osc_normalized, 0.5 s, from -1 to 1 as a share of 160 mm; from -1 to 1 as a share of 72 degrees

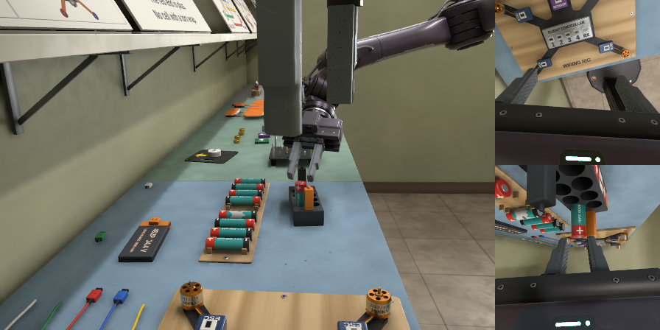R 545 -33 89, -6 80 -59, -99 -11 -5, 26. L 379 389 289, 0 0 -100, 0 -100 0, 110. Base. Camera 286 672 333, 45 -85 -29, -89 -45 -4

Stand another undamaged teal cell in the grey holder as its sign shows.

[0.219, -0.007, 0.371, -0.186, -0.532, 0.229, 0.53, -0.002, -0.001, 0.001, 0.000, 0.000, 0.000, -1.00, 0.000, 0.000, 0.000]
